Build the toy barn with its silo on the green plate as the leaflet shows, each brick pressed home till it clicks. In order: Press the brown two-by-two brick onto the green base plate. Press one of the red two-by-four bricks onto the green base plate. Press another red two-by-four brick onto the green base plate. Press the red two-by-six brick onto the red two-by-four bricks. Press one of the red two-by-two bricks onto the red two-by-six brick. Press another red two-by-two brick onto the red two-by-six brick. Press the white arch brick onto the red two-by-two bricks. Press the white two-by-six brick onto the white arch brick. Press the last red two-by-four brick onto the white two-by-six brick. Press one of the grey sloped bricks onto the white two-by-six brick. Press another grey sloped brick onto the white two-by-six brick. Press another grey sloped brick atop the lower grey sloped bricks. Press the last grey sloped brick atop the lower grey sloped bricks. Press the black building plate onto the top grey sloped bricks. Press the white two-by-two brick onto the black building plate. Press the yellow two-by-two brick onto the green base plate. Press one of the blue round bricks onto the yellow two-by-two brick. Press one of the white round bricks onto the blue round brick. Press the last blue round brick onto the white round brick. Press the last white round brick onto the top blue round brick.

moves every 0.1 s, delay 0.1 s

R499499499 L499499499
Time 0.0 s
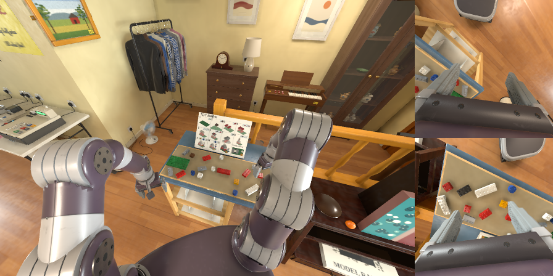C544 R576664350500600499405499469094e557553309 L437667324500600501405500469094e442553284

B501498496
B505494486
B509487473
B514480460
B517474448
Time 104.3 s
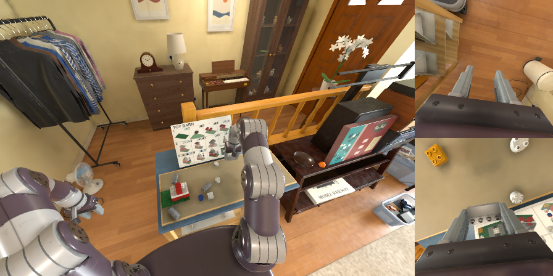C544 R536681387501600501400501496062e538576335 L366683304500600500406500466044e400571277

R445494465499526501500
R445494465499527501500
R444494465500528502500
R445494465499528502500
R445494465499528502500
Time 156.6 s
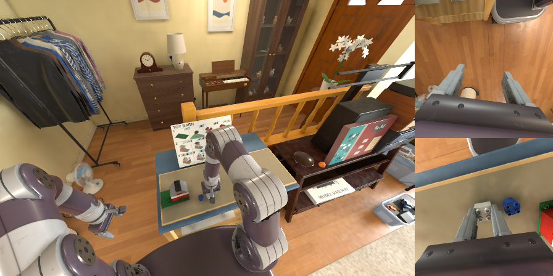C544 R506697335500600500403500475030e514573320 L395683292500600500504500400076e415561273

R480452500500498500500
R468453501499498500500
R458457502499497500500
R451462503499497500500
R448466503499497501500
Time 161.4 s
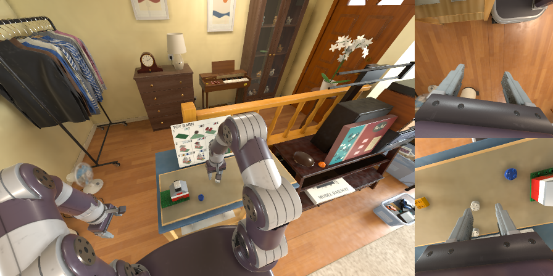C544 R514674350498600499404498474046e526557314 L395683292500600500504500400076e415561273

R562519512
R561518512501503499500
R561518512
R561519512500502498500
R557520511500502498500
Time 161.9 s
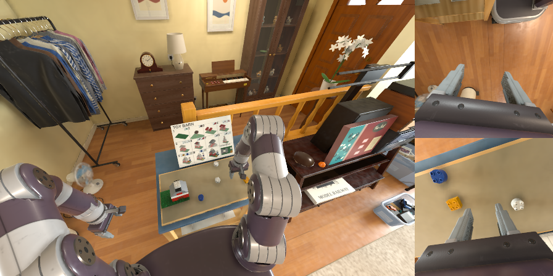C544 R548684358498600500402498478046e547567324 L395683292500600500504500400076e415561273

R544521508
R529520505501501499500
R514512502
R505504500
hold
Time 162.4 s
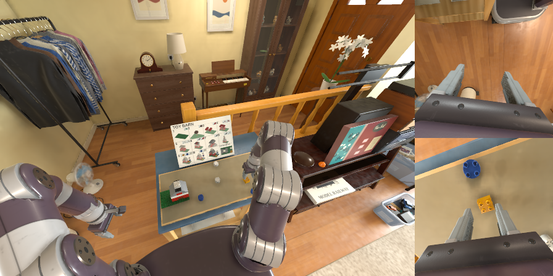C544 R564693361499600500402499480046e555575328 L395683292500600500504500400076e414561273

hold
hold
hold
hold
R499499499
hold
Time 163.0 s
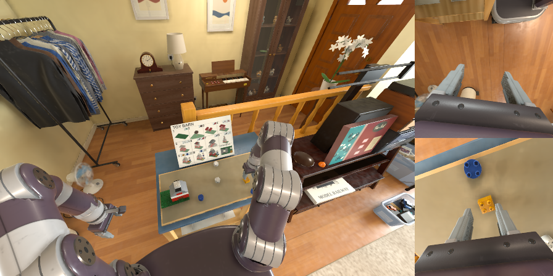C544 R564693362500600500402500480046e555575328 L395683292500600500504500400076e415561273

hold
hold
R499502499500496500500
R497505499500491500500
R496507499500489500500
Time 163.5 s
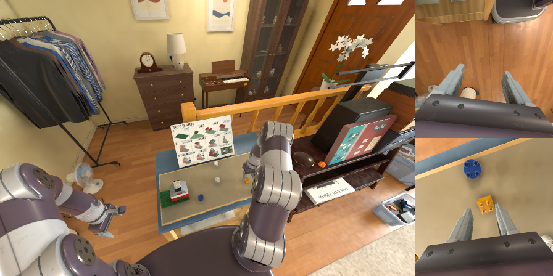C544 R564694362500600500402500478046e555575328 L395683292500600500504500400076e415561273

R497507499500489500500
R498511498
R499514499
R500512500
R500507499
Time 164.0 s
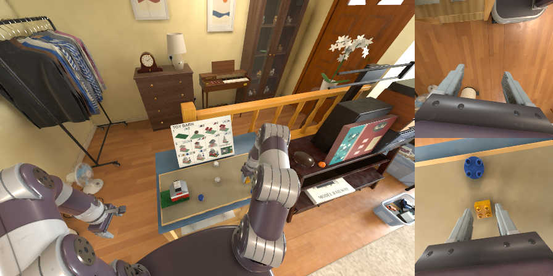C544 R563699361500600500406499465046e555579331 L395683292500600500504500400076e415561273

hold
hold
hold
hold
R500499500500499500460
R500499500500499500460
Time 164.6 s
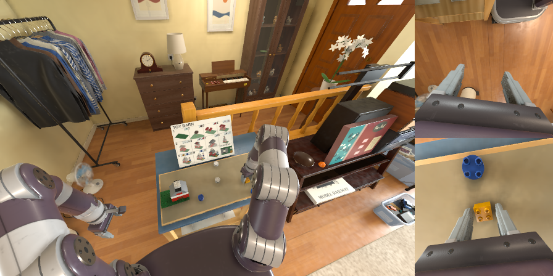C544 R563701361500600500406500465046e555580332 L395683292500600500504500400076e415561273

R500499499500500500460
R500499499500500500490
R500499499500500500490
R500500499500500500490
R499498499
R494488498501501500500
R485476496501503500500
